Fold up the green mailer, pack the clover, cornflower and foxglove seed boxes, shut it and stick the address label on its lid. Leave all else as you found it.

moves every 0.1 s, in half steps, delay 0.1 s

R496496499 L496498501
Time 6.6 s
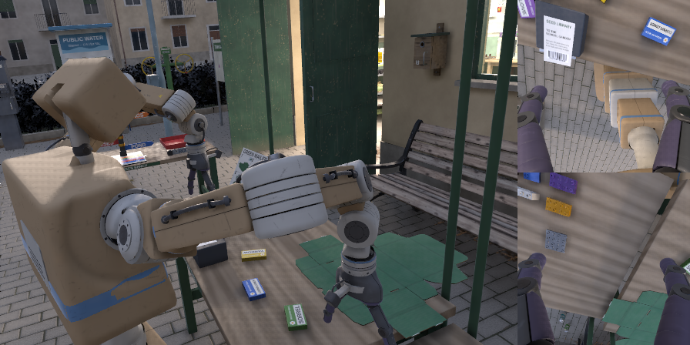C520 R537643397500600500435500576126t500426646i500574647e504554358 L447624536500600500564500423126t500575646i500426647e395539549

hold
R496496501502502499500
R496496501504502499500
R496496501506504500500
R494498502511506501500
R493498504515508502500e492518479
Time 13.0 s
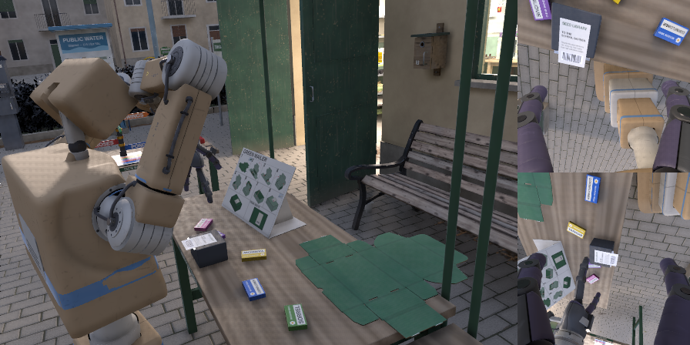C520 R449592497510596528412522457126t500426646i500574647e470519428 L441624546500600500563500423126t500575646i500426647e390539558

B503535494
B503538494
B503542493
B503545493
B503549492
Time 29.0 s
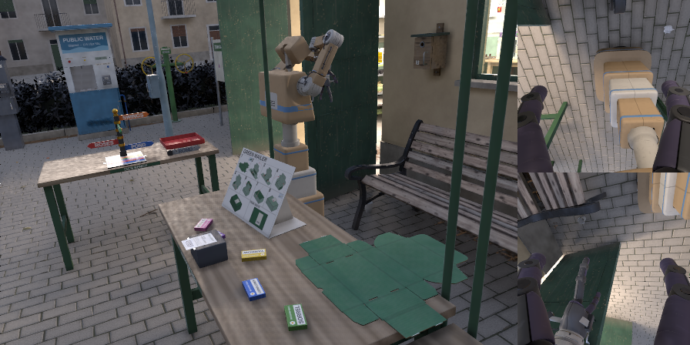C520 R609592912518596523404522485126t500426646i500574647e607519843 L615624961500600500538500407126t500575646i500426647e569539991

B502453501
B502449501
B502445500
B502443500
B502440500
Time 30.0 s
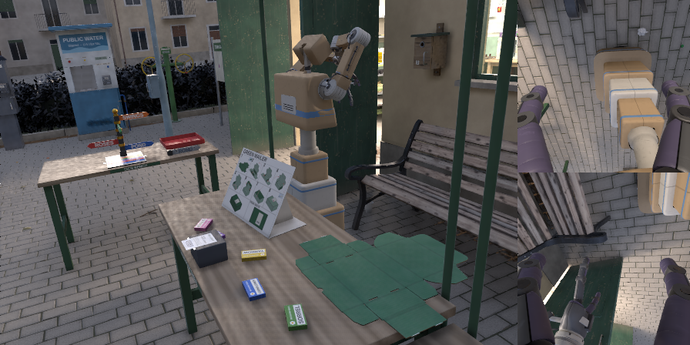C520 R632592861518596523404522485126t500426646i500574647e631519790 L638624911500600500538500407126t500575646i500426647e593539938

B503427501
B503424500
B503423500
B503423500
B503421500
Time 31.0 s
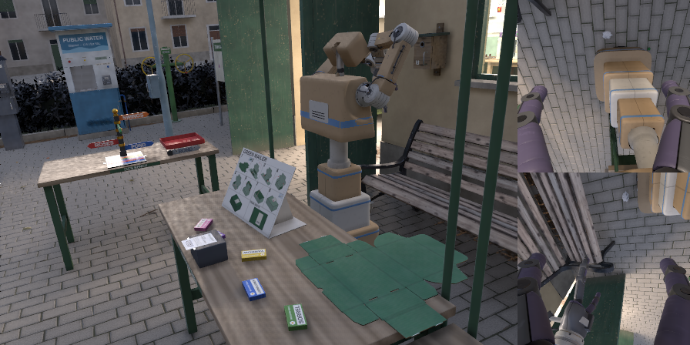C520 R667592784518596523404522485126t500426646i500574647e665519717 L674624834500600500538500408126t500575646i500426647e626539865

B502425500
B503425501
B503428501
B503429500
B503430500
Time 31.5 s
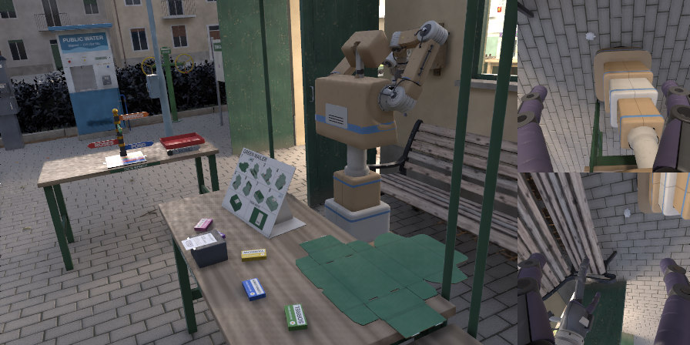C520 R684592749518596523404522484126t500426646i500574647e682519682 L690624798500600500538500408126t500575646i500426647e642539830

B503434500
B502436500
B502440500
B502442500
B502444501
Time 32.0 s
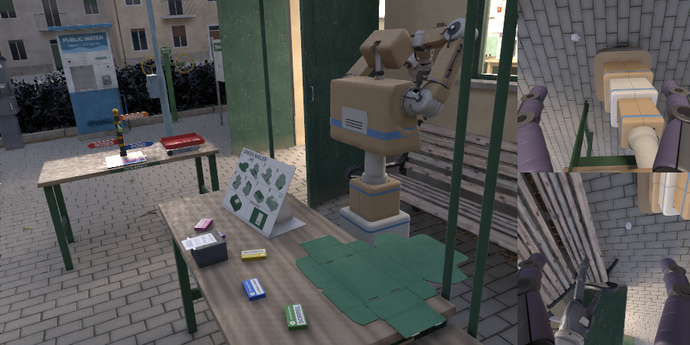C520 R698592719518596523404522484126t500426646i500574647e696519651 L704624768500600500538500408126t500575646i500426647e657539799

B502450501
B502454500
B502456500
B501460500
B501465500
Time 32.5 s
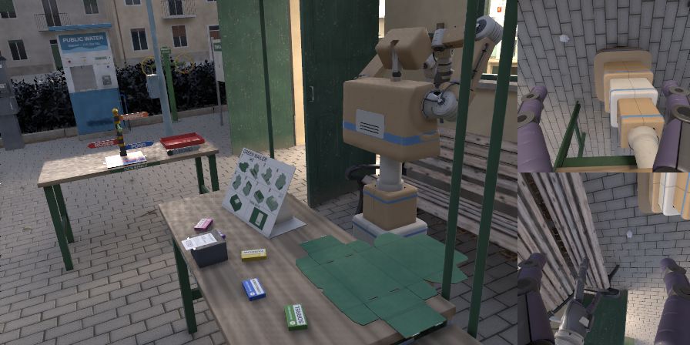C520 R708592698518596524404522484126t500426646i500574647e707519627 L714624747500600500539500408126t500575646i500426647e668539774

B501469500
B501474500
B501477500
B501482500
B501486500
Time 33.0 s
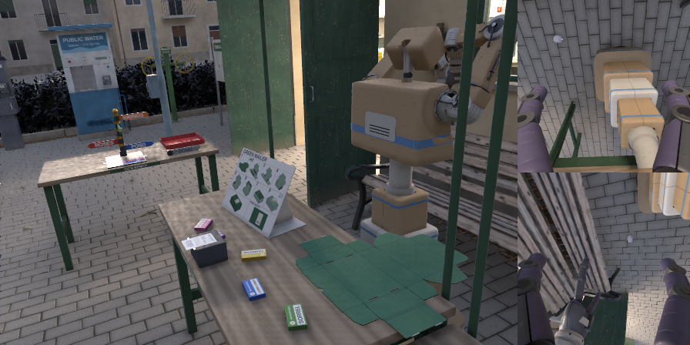C520 R715592682518596524404522484126t500426646i500574647e714519612 L721624731500600500539500408126t500575646i500426647e674539760

B500492500
B500496500
B500499499
B501501496
B501501491
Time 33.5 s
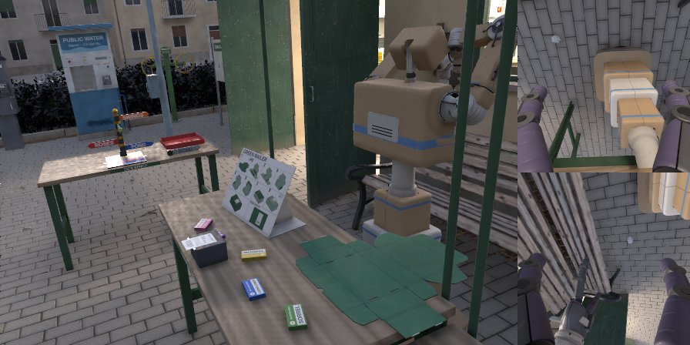C520 R716592679518596524404522484126t500426646i500574647e716519609 L722624728500600500538500408126t500575646i500426647e676539756

B501501486
B501501482
B502501478
B503501474
B503501470
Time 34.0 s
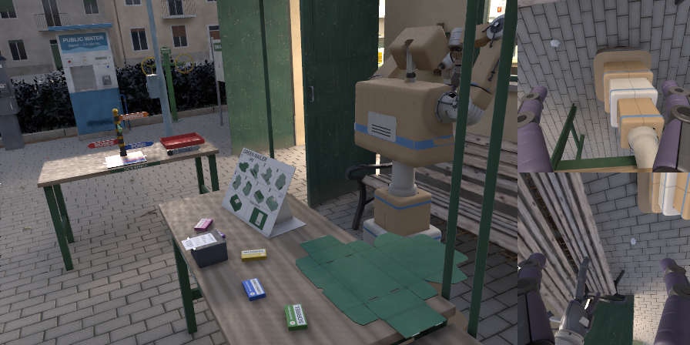C520 R718592676519596522403522491126t500426646i500574647e713519606 L727624725500600500533500405126t500575646i500426647e682539756

B503501465
B504502461
B504502458
B504502455
B505502451
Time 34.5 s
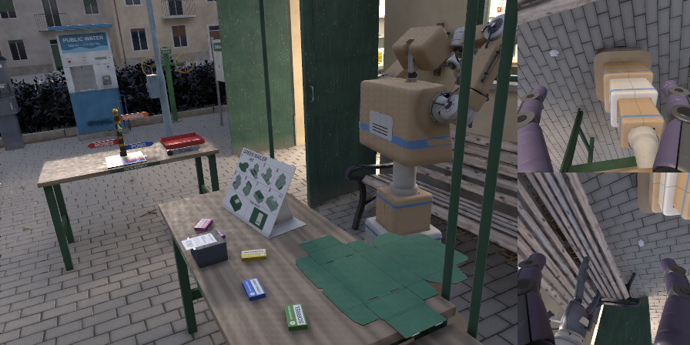C520 R721592668522596519402522504126t500426646i500574647e708519599 L737624715500600500519500402126t500575646i500426647e696539752

B505502446
B505502443
B506503440
B507503437
B507502434
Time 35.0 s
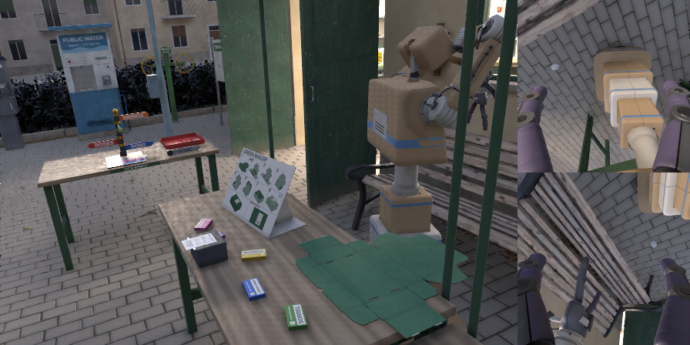C520 R724592655525596515405522524126t500426646i500574647e697519591 L749624698500600500499500400126t500575646i500426647e716539742

B506502430
B506503427
B507503425
B508503424
B508503422
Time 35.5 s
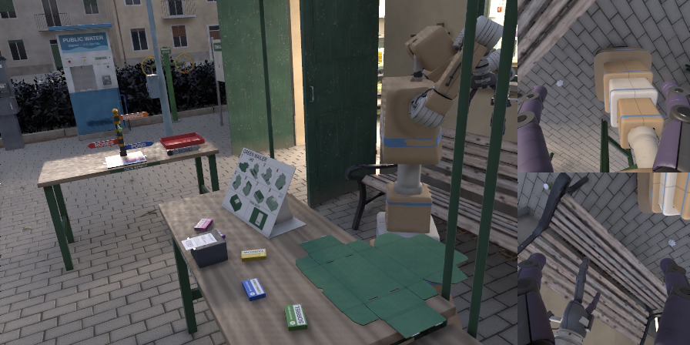C520 R724592638529596508415522547126t500426646i500574647e681519583 L759624673500600500473500404126t500575646i500426647e739539725

B508503418
B508503418
B508503415
B508503414
B508503412
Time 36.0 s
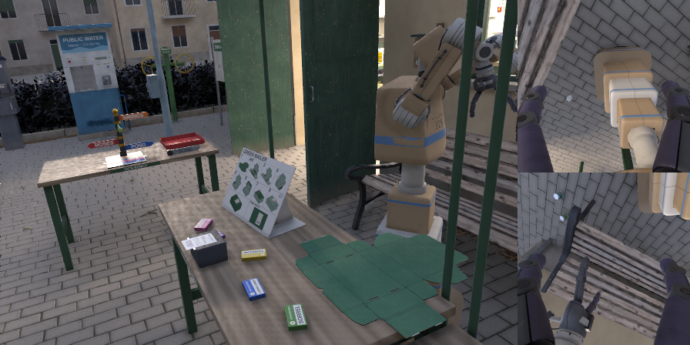C520 R719592620529596499433522571126t500426646i500574647e662519580 L763624642500600500446500416126t500575646i500426647e758539699

B509503411
B509503410
B509503408
B508503410
B508504410
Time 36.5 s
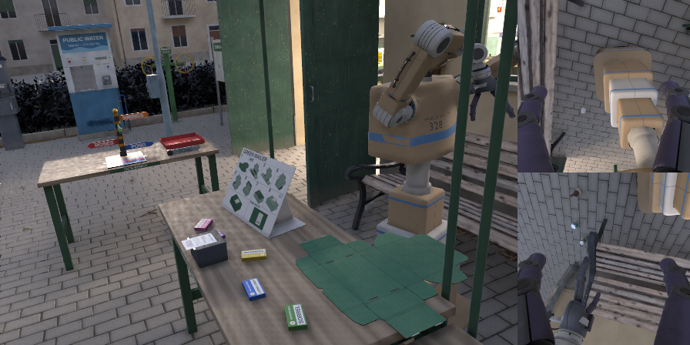C520 R707592602527596489459522589126t500426646i500574647e640519582 L756624609500600500421500438126t500575646i500426647e769539664

B509504409
B509503408
B509503409
B509503410
B509503411
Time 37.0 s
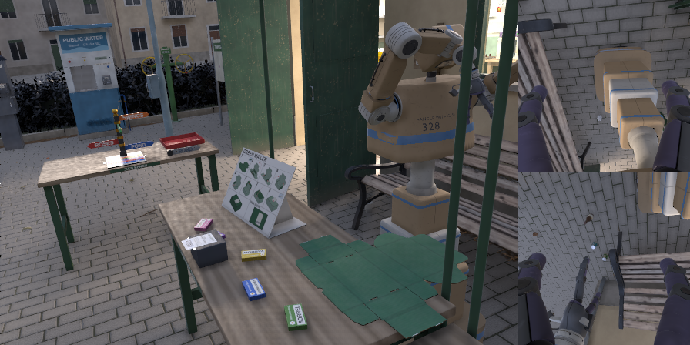C520 R689592589522596481490522597126t500426646i500574647e620519592 L738624580500600500406500467126t500575646i500426647e769539628

B508503411
B508503414
B508504414
B508504416
B508503417
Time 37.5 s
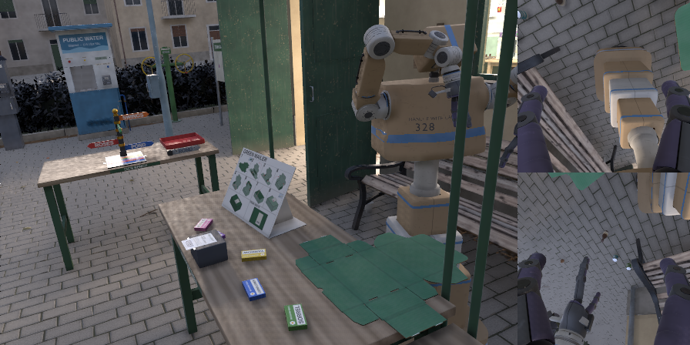C520 R670592583515596475521522595126t500426646i500574647e605519608 L713624559500600500400500499126t500575646i500426647e757539594

B508502421
B507503423
B507503426
B507503428
B507503429
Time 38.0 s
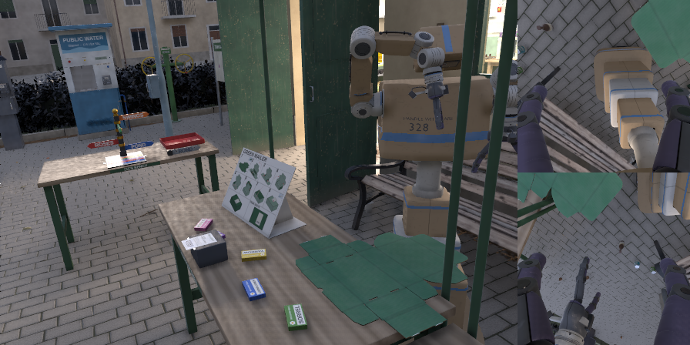C520 R651592583508596472547522585126t500426646i500574647e596519625 L686624548500600500404500527126t500575646i500426647e738539568

B506503431
B506502434
B506502439
B506502443
B505502444
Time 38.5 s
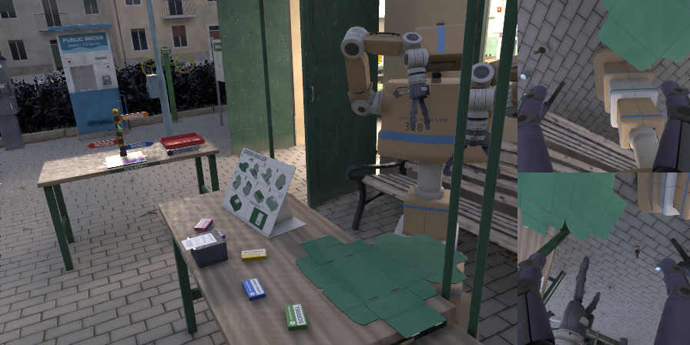C520 R636592587501596471567522571126t500426646i500574647e593519642 L661624544500600500413500549126t500575646i500426647e716539552

B505502448
B505502452
B504502455
B504502459
B503502463
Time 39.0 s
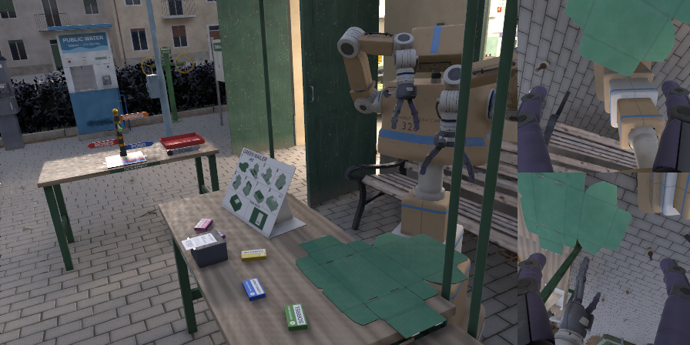C520 R625592592495596471578522558126t500426646i500574647e593519654 L643624546500600500423500564126t500575646i500426647e698539543

B503501467
B503501472
B503501475
B502501479
B501501484
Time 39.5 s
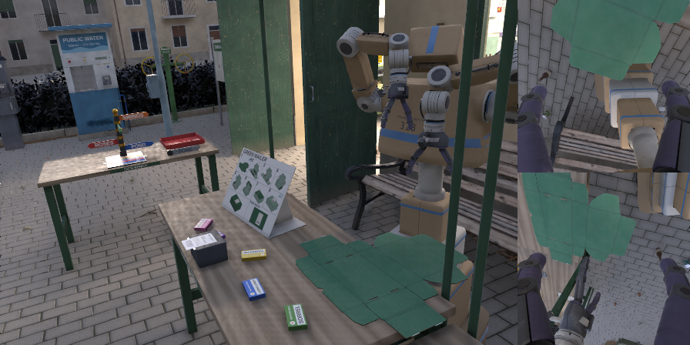C520 R620592596492596472584522549126t500426646i500574647e594519662 L632624548500600500431500572126t500575646i500426647e685539539

B501501488
B501500492
hold
hold
hold
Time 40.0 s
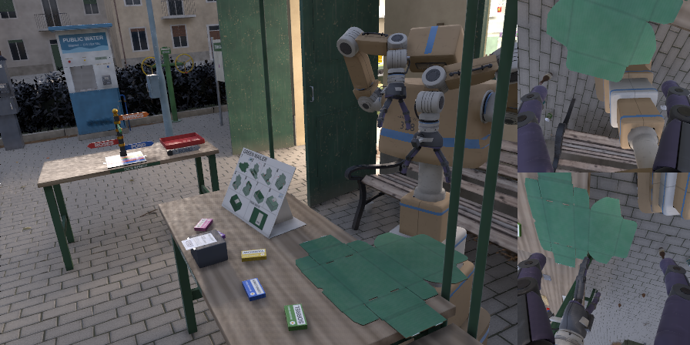C520 R618592598491596472586522547126t500426646i500574647e595519665 L629624549500600500433500574126t500575646i500426647e681539538

hold
R501500502 L502500501
R501508502e491518490 L501508502e495516497
R501520502e486536485 L501520502e494534493
R501532502e485550483 L501532502e494548493
R501540502e485556483 L501540502e494554491
R503552503e482562480 L501550504e493562489
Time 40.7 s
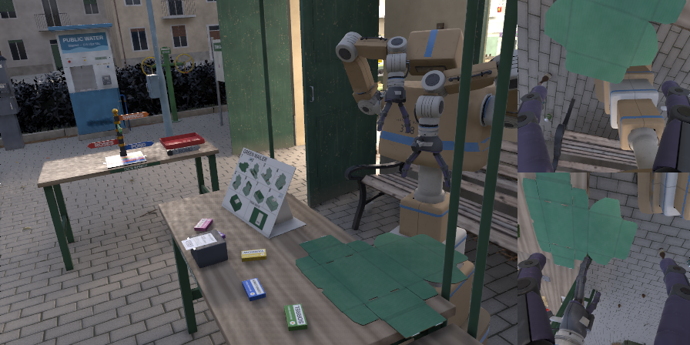C520 R618596597491596472586522547126t500426646i500574647e593525662 L629628549500600500433500574126t500575646i500426647e681545537

R503552503e485560481 L503552503e493560489
R501548504e488556485 L503546503e494554493
R501542502e491552488 L502542501e495550495
R501540502e493550489 L501538502e495550495
R501540504e493550489 L501540502e495552495
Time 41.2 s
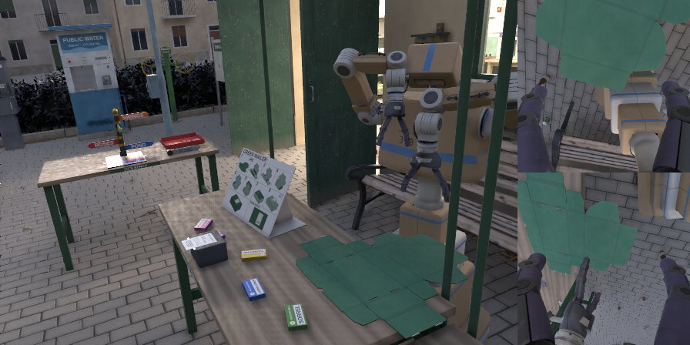C520 R618610597491596472586522547126t500426646i500574647e589540658 L629641549500600500433500574126t500575646i500426647e680560534

R501540504e491550490 L501542502e495552495
R502538501e494548491 L501538504e495548495
R502540501e493550489 L503538503e495548495
R501538502e493550489 L502538501e495548495
R501542502e491552490 L501542502e494552493
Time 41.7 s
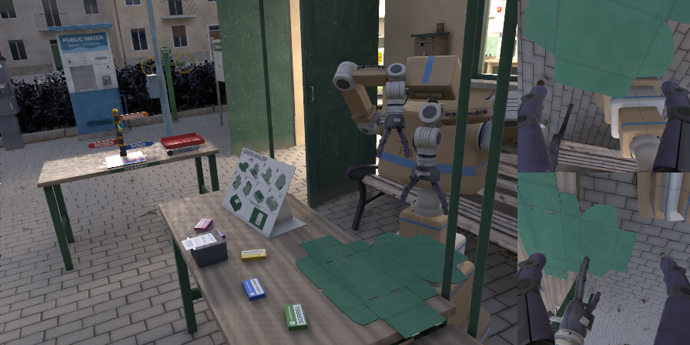C520 R618621597491596472586522547126t500426646i500574647e588553656 L629653549500600500433500574126t500575646i500426647e679573533

R501540502e493550489 L501540502e492552494
R501540504e493550489 L503540503e494552493
R503538503e493548489 L503536503e494550493
R503538503e494548491 L501536502e494550493
R501532504e497542497 L501530502e495546497
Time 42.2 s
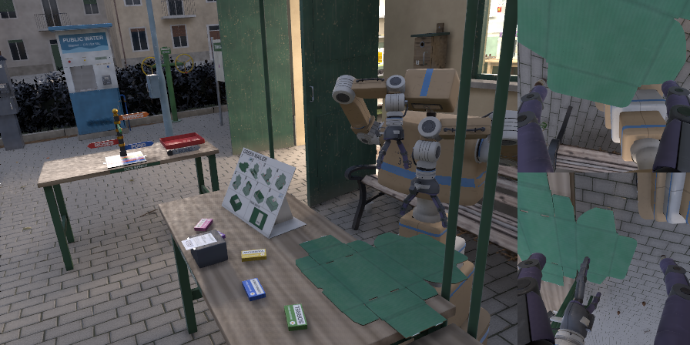C520 R618631597491596472586522547126t500426646i500574647e586566653 L629663549500600500433500574126t500575646i500426647e678586531

R501518502e501530502 L501520502e498532501
R503506503
R503500503
hold
hold
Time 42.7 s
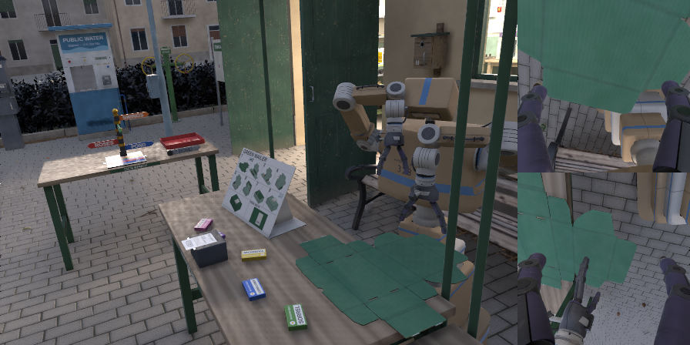C520 R618637598491596472586522547126t500426646i500574647e586572654 L629668549500600500433500574126t500575646i500426647e678592530

hold
hold
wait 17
R482510488495502497500t500504500i500496500e486504510 L511498495513490501500t500496500i500505500e523500485
R462520473492504494500t500512500i500488500e474506519 L522500488523478502500t500488500i500512500e550500470
R454526467492506492500t500512500e471506522 L527502484530472504500t500488500i500512500e563502464
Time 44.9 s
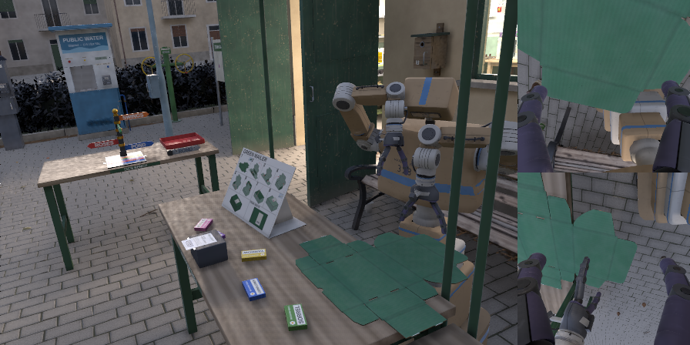C520 R617638597492595471586522546126t500426646i500573647e585572654 L630669549500600503431498572126t500574646i500427647e679592529

R454526467490506492500t500510499i500489499e474508519 L529502484532472504500t500490500i500511500e563508466
R456524468490504494500t500507500i500489500e470516510 L527500486532474502500t500493500i500511500e559520465
R454524469490504494500t500505500i500489500e465526501 L527500486530474502500t500495500i500511500e555532464
R454526467490504492500t500505500i500488500 L527502486530474502500t500495500i500511500e556540464
R454526467490506492500t500506500i500489498 L527504486530474502500t500494499i500511498e558542468
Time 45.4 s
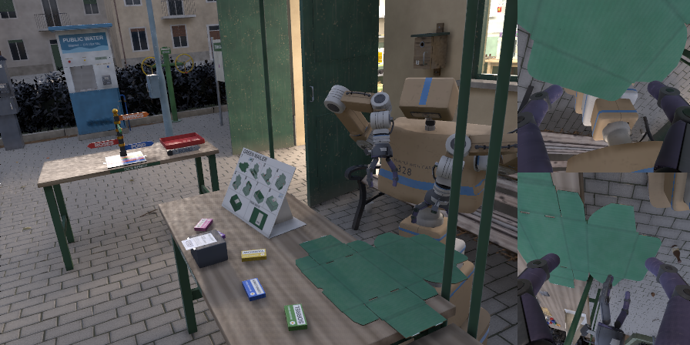C520 R605645587496593464589519541095t500442646i500554647e578575658 L636669545493595529416479550095t500558646i500446647e696596520

R454524469490506492500t500507500i500488494 L527502486530474502500t500493500i500511494e557540474
R452524469490506494500t500508500i500488488e461544494 L527502486532472502500t500492500i500512489e560542477
R454526469490504494500t500508499i500487486e463544493 L528502488532472502500t500492499i500513486
R454526467490504492500t500508496i500496493 L528504488532474502500t500492496i500504493
R456526468488506493500t500508493i500497495 L526502489530474504500t500492493i500503494
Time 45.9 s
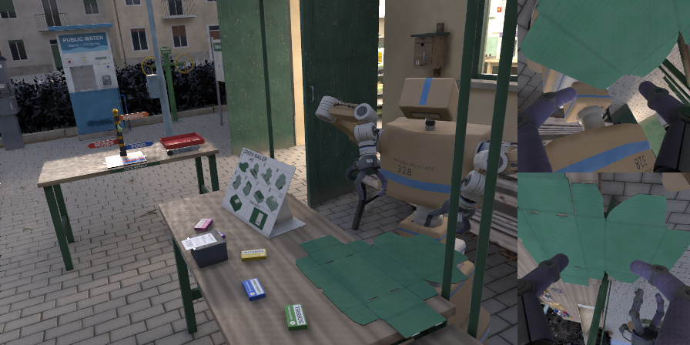C520 R593653577501590457592516535065t500453646i500534636e569585657 L643671542481583552408466520065t500547646i500465637e713606513

R454526469488506495500t500509490i500499498 L527502486530472504500t500491490i500502497
R454526469490506494500t500511488i500501500 L528502488530474502500t500489488i500500499
R454524469490506492500t500510497i500494498 L528502488530474502500t500490496i500506498
R452526469490506492500t500498502i500499499 L526504489530474502500t500503502i500501499
R454526469490504494500t500498499 L528504488530474502500t500502499i500501499
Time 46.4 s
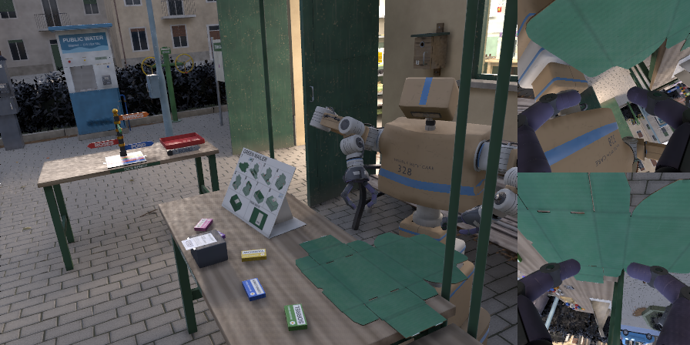C520 R581660568504586449595513529046t500469633i500531632e562595656 L650671538464566566408463488046t500531633i500469631e729617512

R454524467490504494500t500500495 L528504490532474502500t500500495
R454524467490506492500t500504496i500496498 L528504490532472502500t500496496i500504499
R454526469488506493500t500507499i500488496 L528502488530472504500t500493499i500512496
R454526469488506493500t500500499i500501500 L528502488530474504500t500500499i500499500
R454526469490506494500t500499498 L526502491530474502500t500501499
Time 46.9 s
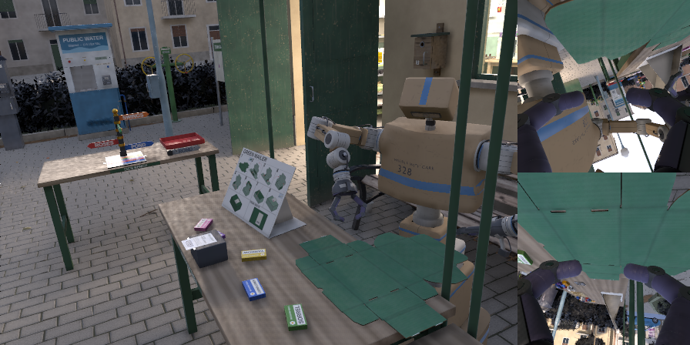C520 R569667559507581442597509524039t500470632i500526629e558605654 L656672535446546570416468456039t500530631i500474629e745626517

R454526469490506494500 L526504491530474502500
R456526468490504494500 L528504490530474504500i500496501
R456526468490504492500 L526502491530474504500
R454526469490506492500 L528502490532472502500
R454524469488506493500 L526502491532472502500
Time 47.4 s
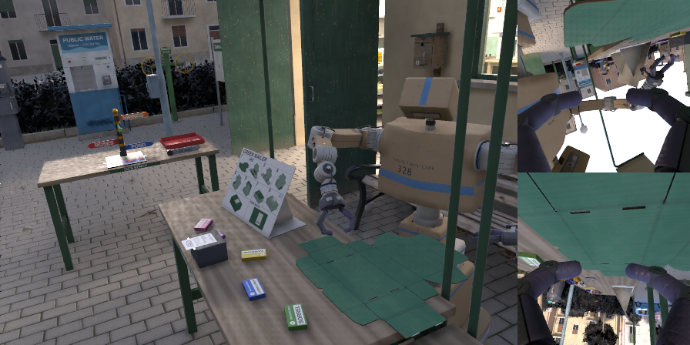C520 R558674550509576436598505520044t500469630i500530630e558614650 L662673531430527566429480433045t500531630i500470630e757630524

R454524469488506495500 L527502493530472504500
R457524470490506494500 L525502493528474505500
R472514483 L517500495518484504500
hold
hold
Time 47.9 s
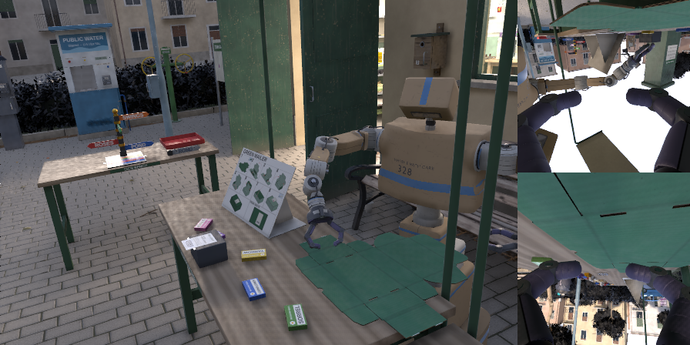C520 R546681541511570429599500516044t500469630i500530630e562623643 L669674528415509552448500415045t500531630i500469630e765630531

hold
hold
hold
L499494504
hold
hold
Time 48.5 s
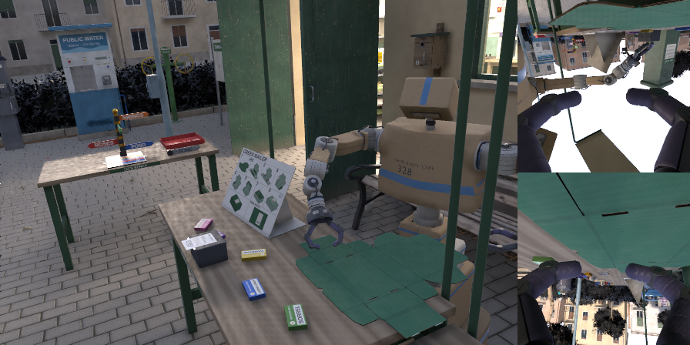C520 R546681541511570429599500515044t500469630i500530630e562623643 L669674528415509552448500415045t500531630i500469630e765630531

hold
R501536504 L497540505
R501570502 L493582504
R501572502 L491600505
R501548502 L491600506
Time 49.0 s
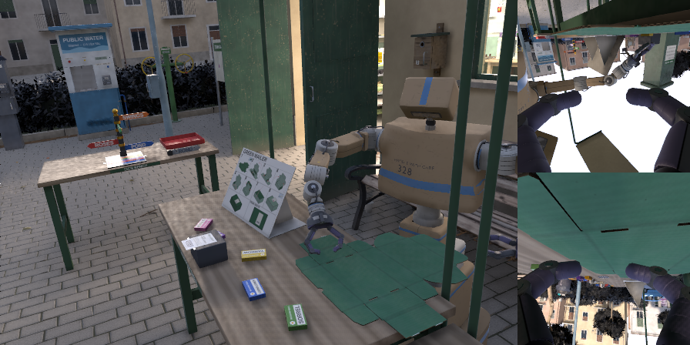C520 R546689541511570429599500515044t500469630i500530630e562628642 L668683528415509552448500415045t500531630i500469630e760633527

R501534504 L486598516
R501524504 L471584524500498500500
R502516506i500500501 L446554538
L422524548
Rt500500501i500500502 L411504553
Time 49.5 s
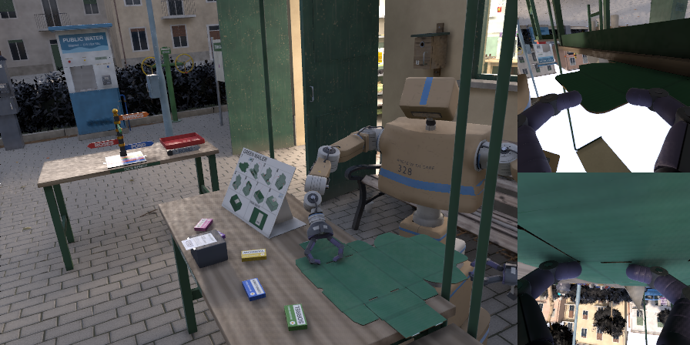C520 R546696540511569428599500515045t500469629i500530629e564633640 L661706533415508552448500415045t500531630i500469630e743648519

Ri500500503 L415498552
Rt500500502 L449496533
hold
Ri500500503 L499496502
Rt500499502
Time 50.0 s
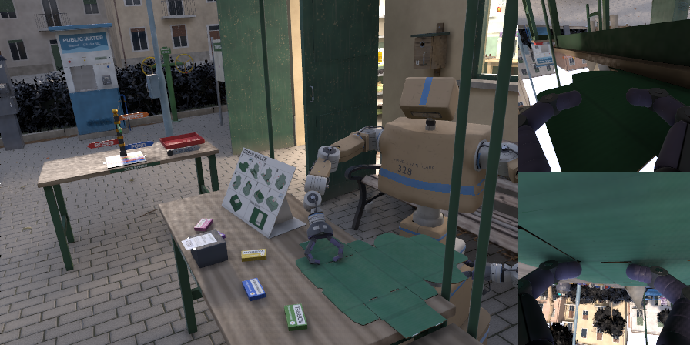C520 R546696540511569428599500515045t500469630i500531629e564633640 L645707543415508552448500415045t500531630i500469630e735650517

Ri500500504 L501492502
L501470502
Ri500501504 L498446501
L491430496498500499500
L482424495497500497500
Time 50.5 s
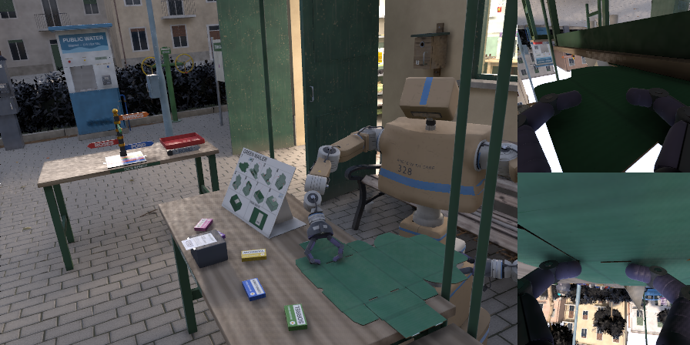C520 R546696540511569428599500515044t500469630i500530630e564633640 L645701542415509552448500414045t500531630i500469630e738646517

L475424490496500495500
L468426490496500493500
L454438490496500493500t500500499
L440454492495498491500
Rt500499501i500502503 L428466493493498489500
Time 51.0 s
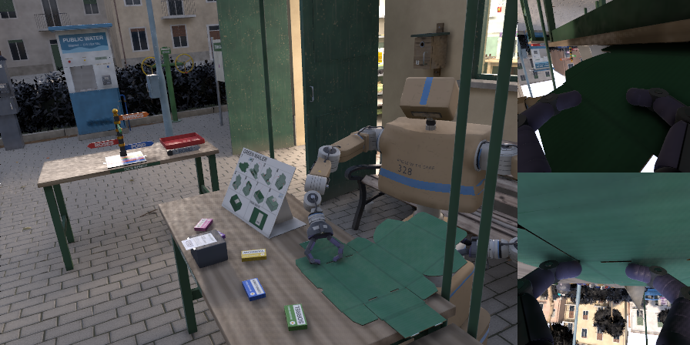C520 R546696540511569428599500515044t500469630i500530630e564633640 L639685540415514551449500414045t500531630i500469630e742636516

L422472494491496490500
L423482498493494489500
L422488503492494488500
L424498508490492486500t500501501
L421506513489492484500
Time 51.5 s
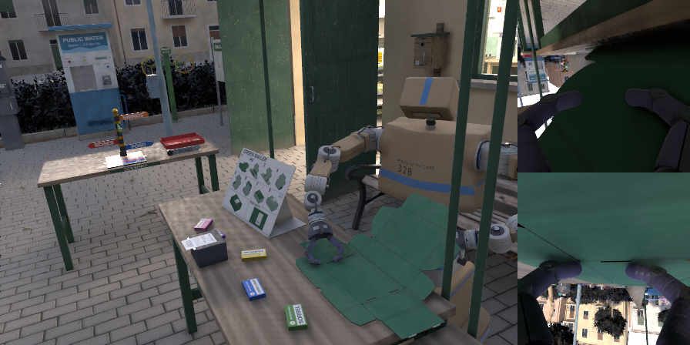C520 R546696540511569428599500515044t500469630i500530630e564633640 L618679538415525546453501412044t500530629i500469630e729634512

L424512517491490484500
Ri500503503 L422512517491490482500t500502501
Rt500498501 L424508517488490478500
L420502518487492475500
L421500507486494471500e395448518
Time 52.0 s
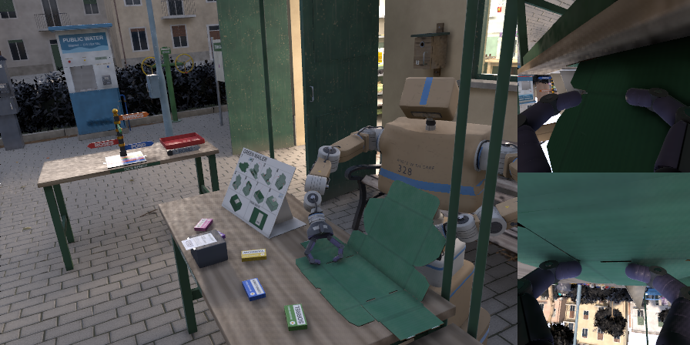C520 R546696540511569428599500515044t500469630i500530630e564633640 L598682541417542536460501408045t500531630i500469630e709631510

L424502494485496467500e388446529
Ri500504503 L436510484487498466500e398454536
L449516481488500470500e411470539
L467512470490500478500
L480504464494500485500
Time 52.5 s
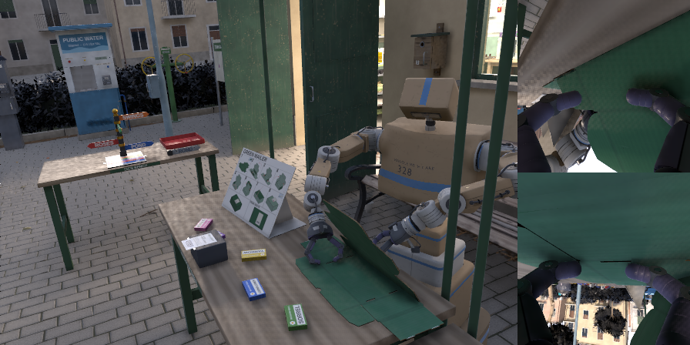C520 R546696540511569428599500515044t500469630i500530630e564633640 L582685539429564528464500407045t500531630i500469630e683620517

L492512471
L495518483499500496500
Ri500505504 L499518490499500496500
Lt500504501
Ri500505503 Lt500506502
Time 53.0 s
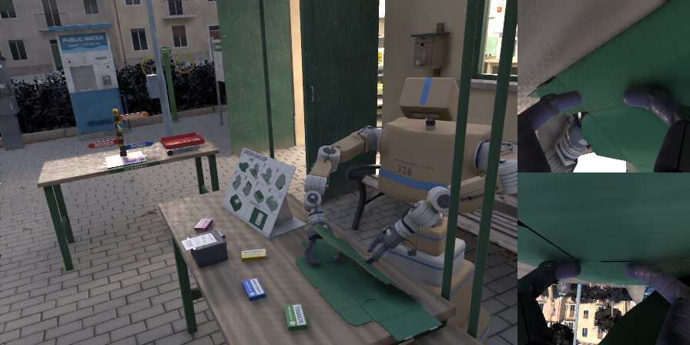C520 R546696540511569428599500515045t500468630i500530631e564634640 L578687533435572525464499407042t500528629i500469630e677619520

Lt500507502
Ri500506503 L506510498t500508503
L518498514
Rt500499501 L533484528
L544474540t500504501
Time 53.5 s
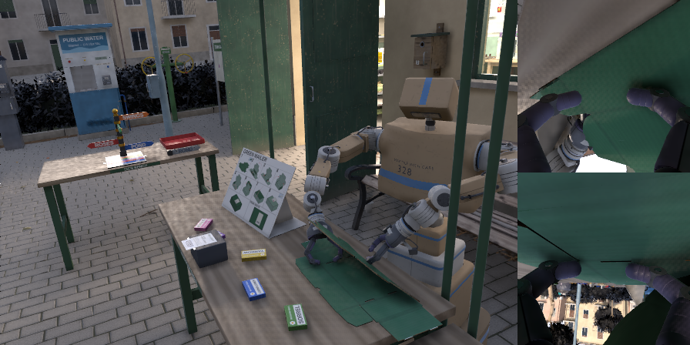C520 R546696540511569428599500515045t500469630i500530630e564634640 L580687535435572524464498407048t500534631i500469630e678618520

R503516510 L552470540
Rt500498502 L563476533t500499500
L569484525
Ri500506503 L578494514t500498500
L582500505t500497499e571498481
